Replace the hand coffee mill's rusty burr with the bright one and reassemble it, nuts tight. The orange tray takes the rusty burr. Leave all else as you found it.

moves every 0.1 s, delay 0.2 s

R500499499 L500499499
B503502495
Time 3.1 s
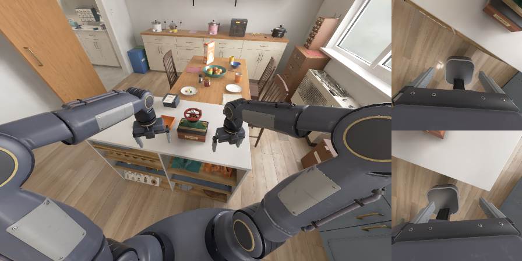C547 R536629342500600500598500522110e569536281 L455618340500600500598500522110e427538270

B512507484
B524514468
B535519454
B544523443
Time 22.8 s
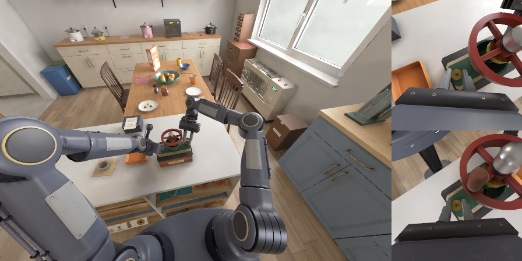C547 R487651365481583447406500534030e556594344 L449651359518583553594500467029e426542279

R499499500500531500500 L501499498500530500500
R499498500500538500500 L502498498500538500500
R499499501501544500500e541481480 L501499497500545500500
R499499502501547500500 L501499497500547499500
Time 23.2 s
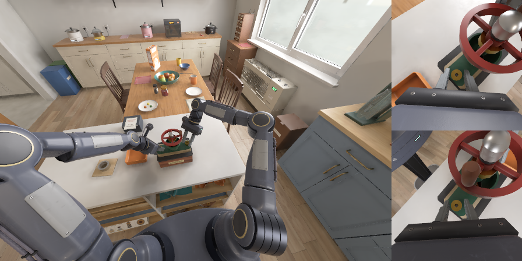C547 R486651365465583456422501563035e564591342 L450651359534583544578501438035e414546279

R500499502500548501500 L501499497500547499500
R500499501500546501500 L501500497500546500500
R501499501500546500500 L501500497499546500500
R501499501500542500500 L501500496499543500500
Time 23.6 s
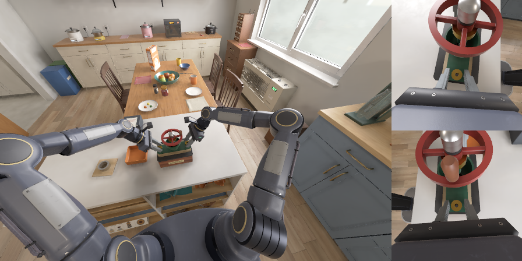C547 R486651366445583489481500598035e579580332 L450651358554583511520501402035e399560285

R501499501500540500500 L500500496500540500500
R501498500500535500500 L500500497500535500500
R500497500501530500500e453463477 L500499497500530500500
R501498501500527500482 L500500497500526500482
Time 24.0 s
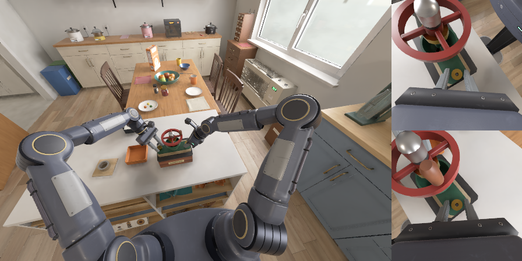C547 R486651366450583523542500591035e571558320 L450651357550583477458500409035e400573298

R501499500500521500500e458479482 L500500498500520500500
R501499500500512500500 L500500499500511501500
R501500499500499500500 L501499499500499501500
R499500498500486500500e530516516 L501499499500486500500
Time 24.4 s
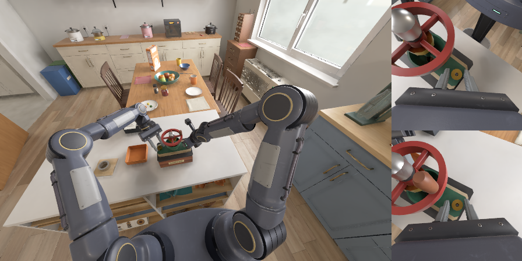C547 R486651367461583540571500570027e550544310 L450651357539583460428500430026e407580307

R499500498500476500500e547527524 L502499500500476500500
R499500497500471500500 L502499500500471500500
R499500497500468500500 L502499500500468500490
R498500497500462501500 L501499501500462500500
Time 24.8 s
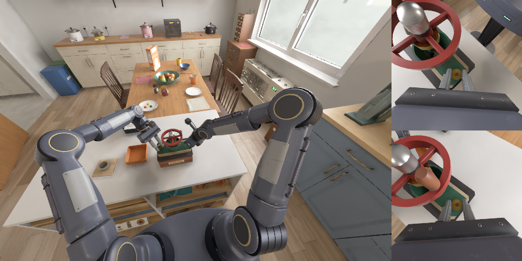C547 R486651366453583529552500585026e561550315 L450651357547583471448500415025e404577303

R499500496500456501500 L501499501500457500500
R499500496500454502500 L501499502500455500500
R499500496499453502500 L500499502501454500500
R499500496499453501500 L500499502501454500500
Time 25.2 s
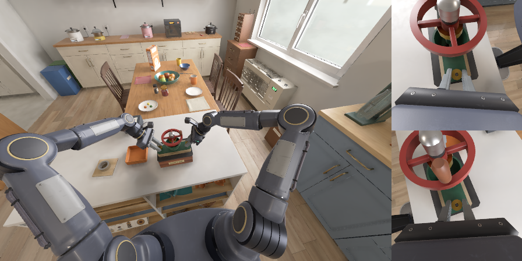C547 R486651366445584498497500600026e580571326 L451651357556583502505500400024e398567291

R500500496500453501500 L500499501500455500500
R500500496500454501500 L500500501500456501500
R501500497499457501500 L500500501500459501500
R501500497499464501500 L500500501500465500500
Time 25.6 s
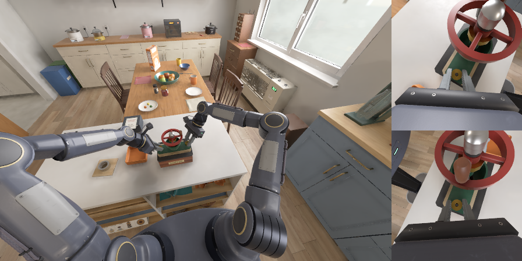C547 R487651365459583463433501575026e574588338 L450651359541583538568500426024e403554281

R501500497499473501510 L500500500500474500511
R501500498500486501509 L500500500500487500500
R500500498500499501500 L501500500500500500500
R499500498500514501500 L501500500500515500500
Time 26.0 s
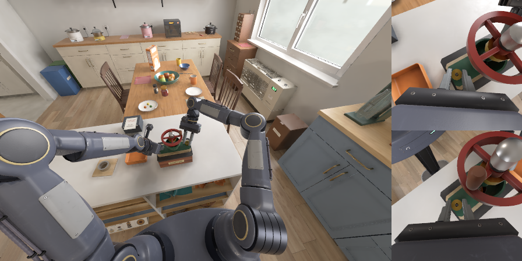C547 R487651364481583448407501536026e558594344 L449651359519583552594500466025e424543279

R499499499500526501500e529496493 L502499499500528500500e456518501
R499498500500536500500 L501498498500537500500
R499498501500542500500 L503498498500543500500
R499499501500545501500 L501498498501545500500
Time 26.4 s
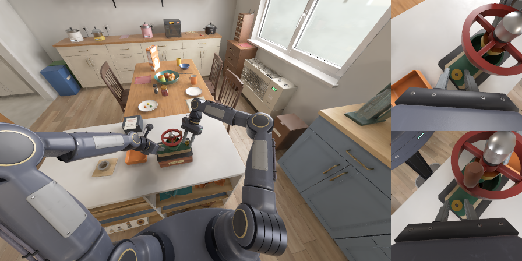C547 R486651364464583458424500565035e568591341 L450651358536583542576500435035e410549279

R499499502500547501500 L500499498500546499500
R500499502500546500500 L501500497500546499500
R500499502500546500500 L500500496500546500500
R500499501500545500500 L500500496500545500500
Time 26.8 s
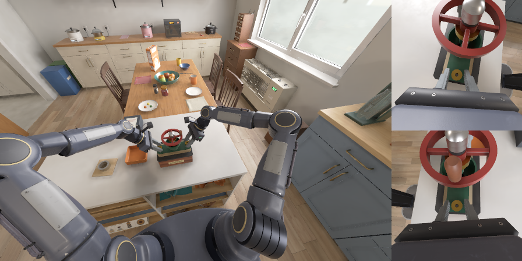C547 R486651365446583486474500597035e579582333 L450651358553583515527500404035e400559284

R500499501500542500500 L500500497500542500500
R501499502500538500500 L500500497499538500500
R501498501501533500500e453459476 L500499497499534500500
R502498501501529500500 L500500497500529500500
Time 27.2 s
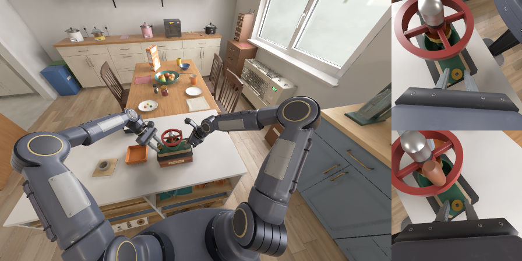C547 R486651366449583521538500592035e573561321 L450651357552583479462500407035e399572297

R502498500500523500482e456476481 L500500497500522500482
R501497500500515500500 L500499498500514501500
R501500500500503500500 L501499499500502501500
R500500499500489500500e525514513 L501500500500488500500
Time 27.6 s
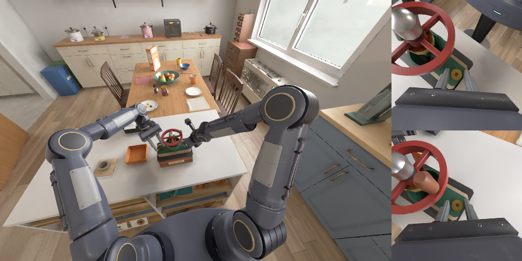C547 R486651366460583539570500572035e554546311 L450651356540583461430500429035e406580307

R500500498500478500500e546527523 L501500500500477500500
R499500498500472500500e552536526 L501500500500471500500
R499500497500469501500 L501500500500469500500
R499500497500464501500 L501500501500464500500
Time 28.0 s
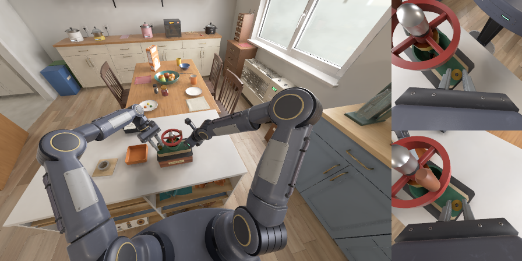C547 R486651366454583530554500584025e561550315 L450651357547583470446500416026e404578304

R499500497500457501490 L501500501501457501500
R499499497500454501500 L500500501501454501500
R499499497500454501500 L500500501500454500500
R499499497500454501500 L499500501500454500500
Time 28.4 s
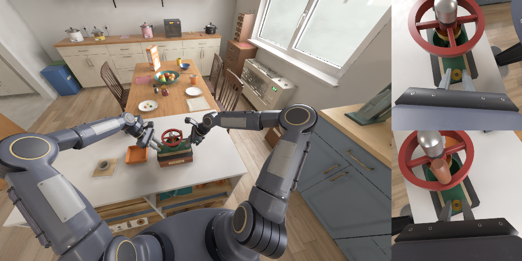C547 R486651365445583495490500600024e581577329 L451651358555583506510501400026e398564288

R500500497499453501500 L499500501500453500500
R500500497499455501500 L499500501499455500500
R501500498499458501500 L499500500499458500500
R501500498500463501500 L499500500500463500500
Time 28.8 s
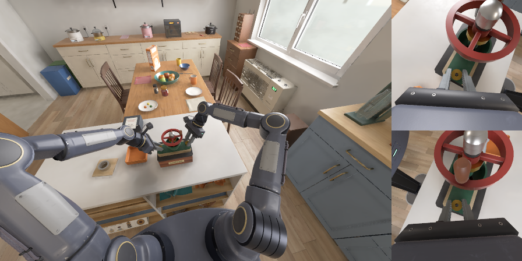C547 R486651365461583461429500571024e571591340 L450651359539583540571500430026e407551280

R501500499500471500500 L499500499500471500500
R500500499500481500500 L500500499500482500500
R500500499 L500500499
hold
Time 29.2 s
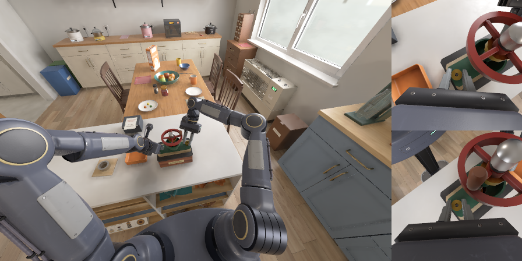C547 R487651364480583447407500535024e559595344 L449651359519583553594501465026e423543279

hold
R499500499500503500511 L500500499500503500510
R499500499500508500500 L501500499499507500509
R498500500500519500500 L501500499499518500500e470511502
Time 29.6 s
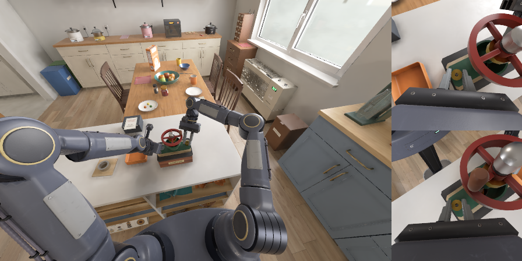C547 R487651364482583447405500533024e557596345 L449651359518583553594500467026e427542279

R498499500500529500500 L501500498500529500500
R499499500500537500500e539489486 L501499498500538500500
R499499500500543500500 L502498498500544500500e459529510
R500499501500546500500 L502498498500546499500
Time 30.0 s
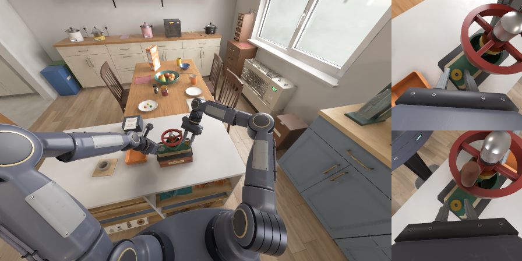C547 R486651365466583456421500562035e565593342 L450651358533583544579500439035e415546279

R500498501500547500500 L502499497500547499500
R500499501500548500500 L500500497500548500500
R501499501500546500500 L500500497500546500500
R501499501500544500500 L500500497500545499500
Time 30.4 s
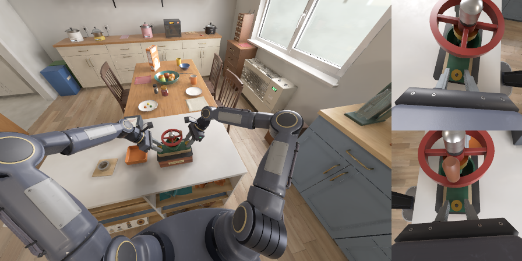C547 R486651365445583492486500599035e581578330 L451651358555583508514500401035e399563288

R500499501501540500500 L500499496500540500500
R500499501501538500500 L500499496500537500500
R501498500500533500500e450458475 L500499497500532500500
R502498500500528500482e451469477 L499500498499528500482
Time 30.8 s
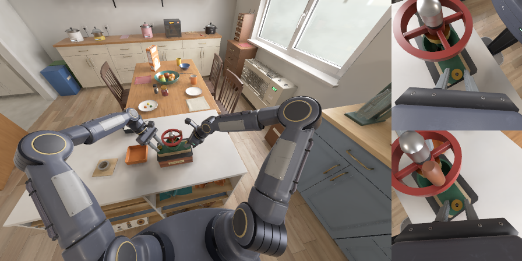C547 R486651366450583523541500591035e573561321 L450651357551583478459500409035e401572298

R502499500500522500500 L500500498499521501500
R501498500500514500500 L501500498500513501500
R501499499500501500500 L501500499501500500500
R500500498500487500500 L501500499500487500500
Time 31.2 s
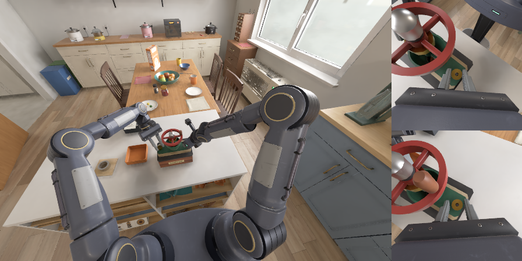C547 R486651366461583539571500570034e553545310 L450651357539583460429499430025e408579307

R499501498500477500500e548527525 L502500500500477500500
R499501497500472500500 L502500500501472500500
R499501497500470501500 L502500500501470500490
R498501497500465501500 L502500500500465500500
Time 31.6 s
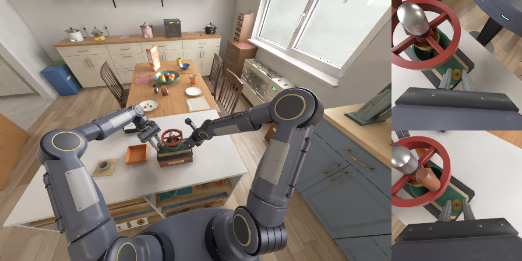C547 R487651366454583530554500584026e562550314 L450651357547583470446500416025e405577304

R498500496500458501500 L502500501500459500500
R498500496500455501500 L501500501500456500500e498470470
R499500496500453501500 L501500501500454500500
R499500496500453502500 L501500502500455500500
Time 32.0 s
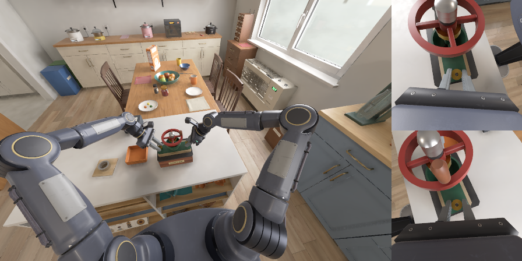C547 R487651365445584496493500600026e582577329 L451651358555583505509500400024e399564289

R500500496499453502500 L500500502500455500500
R500500496500455501500 L500500501500456500500
R501500496500455501500 L500500501500457501500
R501500496499462501500 L500500501500464500500
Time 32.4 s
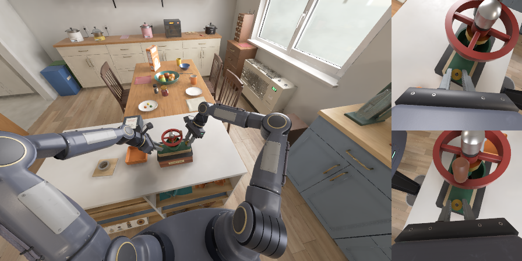C547 R487651365457583465437501578026e576589338 L450651359543583536564500423024e404554281

R501500496499471501510 L500500500500472500511
R501500497499483501509 L501500500500484500500
R500500497499496501500 L501500500500498500500
R499500497500511501500 L502500500500513500500
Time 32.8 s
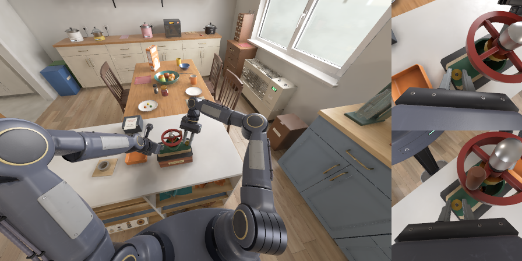C547 R487650364480583448407501537026e558596344 L449651359519583552594500465025e426542279

R499500498500526501500 L502499500500527500500e457517503
R499500500500536500500e538493488 L501499499500536500500
R499499501500542500500 L502498498500542500500
R499499501500545501500 L501498498500545500500
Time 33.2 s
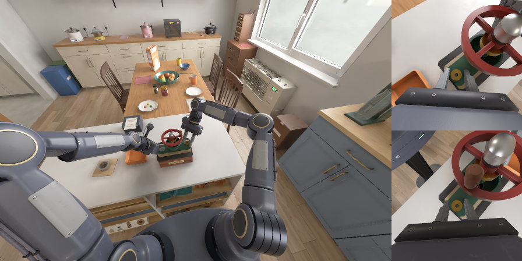C547 R487651364467583455419500559035e564594342 L450651359532583545581500441035e417546279

R500498501500545501500 L501499497500546499500
R500499502500546500500 L501500497500547499500
R500499502500547500500 L500500497500547500500
R501499502500545500500 L500500496500545500500
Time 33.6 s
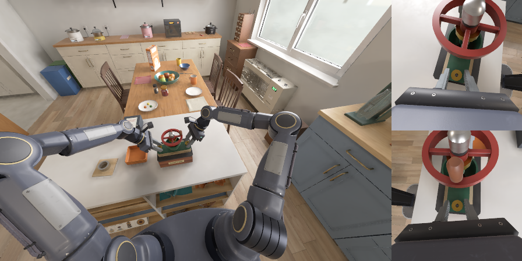C547 R486651365446583490482500598035e581580331 L451651358555583510518500402035e399562287

R501499501500541500500 L500500496499541500500
R500499501500538500500 L500500497499538500500
R501498501500533501500 L500499497500533500500
R501498501501529500500e451465477 L499499497500528500500
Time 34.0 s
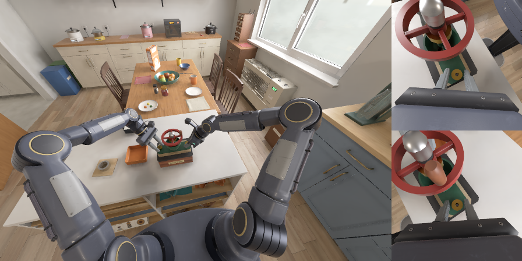C547 R486651366450584524543500590035e570557319 L451651357550583475456500410035e402574301

R502498500501525500482 L500499497500523500482
R501498500500517500500 L500500498500516500500
R501499500500505500500 L500500499500505501500
R501501499500491500500 L501500500500491501500
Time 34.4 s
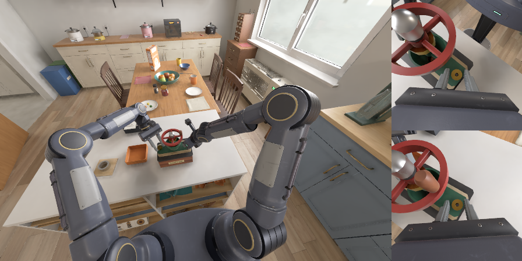C547 R486650366460583539570500571035e555546311 L450651356540583461430500429035e407579306

R499501498499480500500e544525523 L501499500500479500500
R499502498499474500500 L502499500500474500500
R499501497500472500500 L501499500500471500500
R499502497500468500490 L501499500500468500500
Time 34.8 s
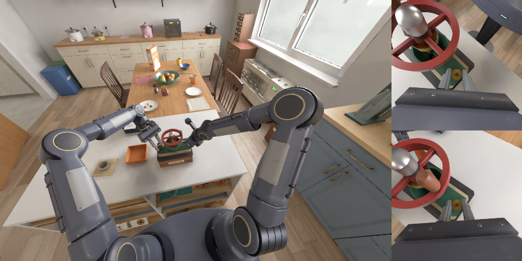C547 R486650366455583532557500582024e561549314 L450651357546583468443500418026e405577305

R498501497500461501500 L501500501500462500500
R499501496500455501500 L501499501500456500500
R499501496500453501500 L501499501500454501500
R499501496499453501500 L500500501500455501500
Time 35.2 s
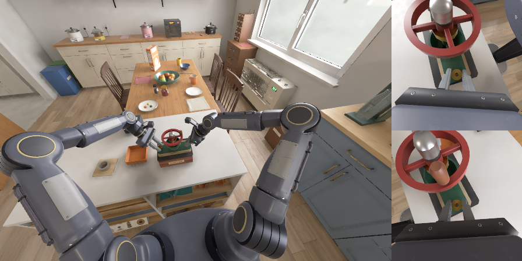C547 R486650366445584505508500600024e580568324 L451651358556583496493500400026e399569294

R500501496499453502500 L500500501500454500500
R500501496499453502500 L500500501500455500500
R501501496499455501500 L500500501499457500500
R501501497499460501500 L499500500499461500500
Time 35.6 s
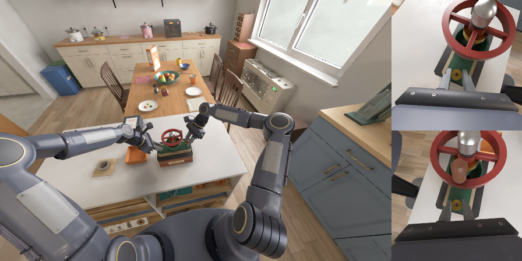C547 R487650365455583468442500582024e577588337 L451651359545583534559501419026e402555282

R501501497499467501500 L500500500499468500500
R501501497499476501500 L500500500499477500500
R501501497499487501500 L501500500500489500500
L501500499500497500500
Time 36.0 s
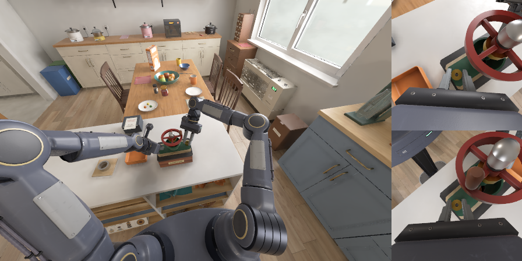C547 R487650364478583449408501540024e561595344 L450650359521583552592501461026e421544279

R500501498
hold
hold
R500499499500500500500
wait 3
R500500498500503500511 L501500499500503500510
R499501498500507501500 L501500499499508500509
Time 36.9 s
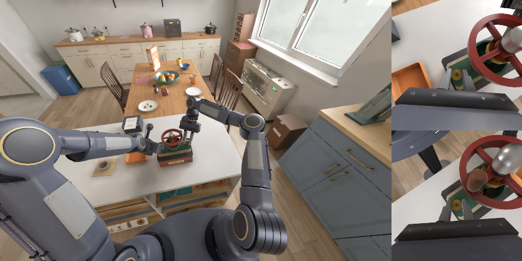C547 R487650364482583448406501534024e557596344 L450650359518583553594501467026e427542279

R499501498500518501500 L501500499499519500500
R499501499500529500500 L501500499500529500500e454520503
R499499500500537500500 L501499498500537500500
R499499501500543500500 L502498498500544499500
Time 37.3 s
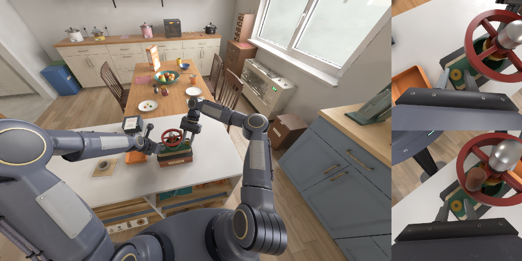C547 R487651364471583452414500551035e566594342 L450651359528584548586500449036e414546279

R499499502500546500500 L501498498500547499500
R500499502500548500500e529470474 L500499498500547499500
R501499501500547501500 L501500497500547499500
R501499501500546501500 L501500496500546500500
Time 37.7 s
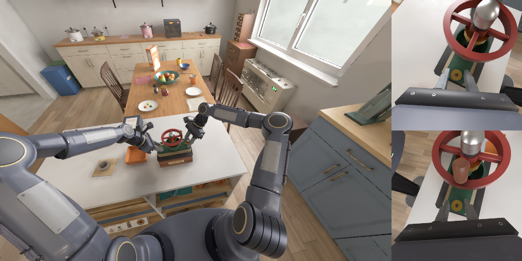C547 R486651365451583474454500589035e577586335 L451651358549583525546500411035e401556282

R500499502500543500500 L500500496500543500500
R500499501500541500500 L500499496500541500500
R501499501500537500500 L499500497500536500500
R501498501500532500500 L500499497500532500500
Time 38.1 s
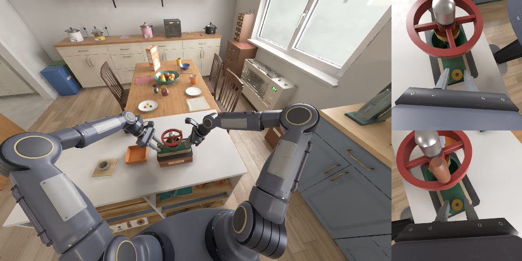C547 R486651365446583511521500598035e578566324 L451650357554583488479500402035e399570295

R501498500500528500482e449467477 L500500497499527500482
R502498500500522500500 L500500498500521500500
R501498500500514500500 L500500499500514500500
R500499499500501500500 L501499499500500501500
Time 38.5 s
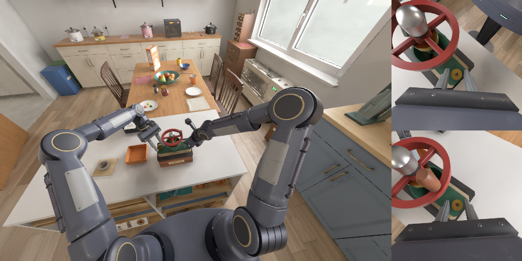C547 R486651366457583535564500577035e558548313 L450650357543583464436500424035e405579305

R499499498500487500500 L501499499500487501500
R499500498500478500500e547527524 L502499500500477500500
R499500497500473500500 L502499500500473500500
R498500497500470500500 L502499500500471500490
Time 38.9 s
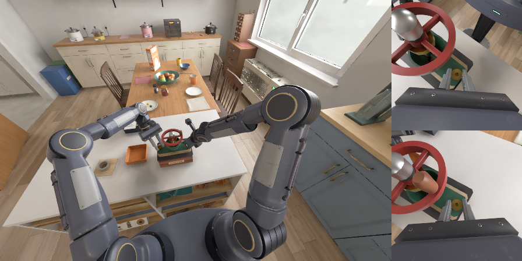C547 R487651366457583535563500577026e562550314 L450651357543583464437500423024e404578304

R498500497500466501500 L502499500500466500500
R498499497500459501500 L501499501500459500500
R498499496500455502500 L501499501500456500500
R498499496500454502500 L501499502500455501500
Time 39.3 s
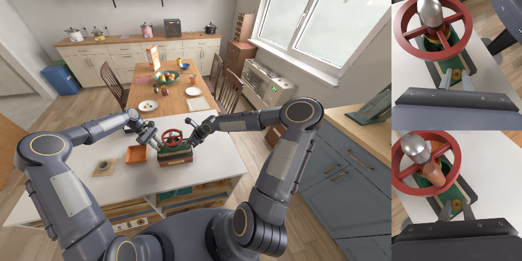C547 R487651365446584511520500598026e581571325 L451651357555583489481500402024e398568292

R499499496500453502500 L500499502500454501500
R499499496500454502500 L500499502500455500500
R500499496500455501500 L500499501500456500500
R500499496500456501500 L500500501500457501500
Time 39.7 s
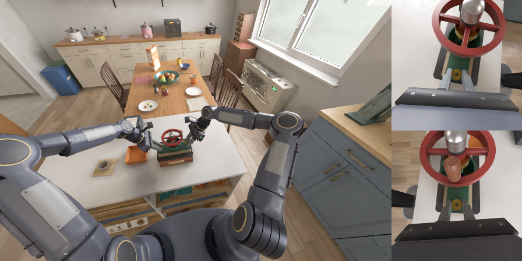C547 R487650365450583478460501592026e580586334 L451651358551583523541500409024e400558283

R501499496500461501500 L500500501500463501500
R501500496499470501500 L500500500500472500500
R500499497499479501500 L500500500500481500500
R500500497 L501499500500491500500
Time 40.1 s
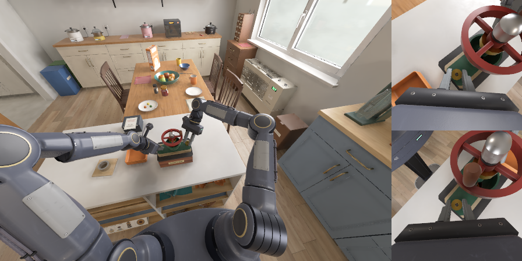C547 R487650364475583451411500546026e561595344 L450650359525583550589500455024e421543278

hold
hold
R500499499500500500500
hold
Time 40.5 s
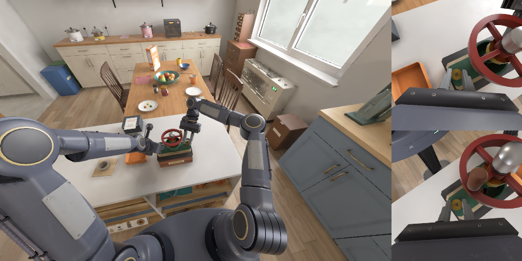C547 R487650364481583447406500534026e558596344 L450650359518583552594500467024e426542278

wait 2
R499499498500503500510 L501500500500504500511
R499500497500507500509 L501500500500508500500
R498500497500518501500 L501500499500519500500
R499500499500529500500 L502500499500529500500e455520503
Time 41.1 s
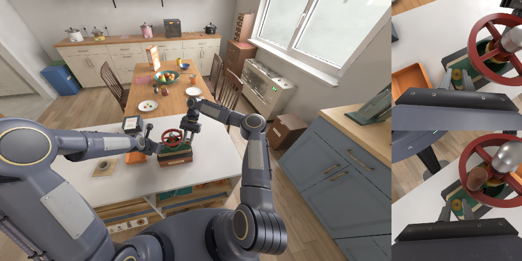C547 R487650364479583448408500539032e559596344 L450650359521583551592500462024e423543279

R499499501500537500500 L501499499500537500500
R499499501500543500500 L502499498500543500500
R500499501500546500500e536477477 L500499497500546499500
R500499502500546500500 L500499497500546499500
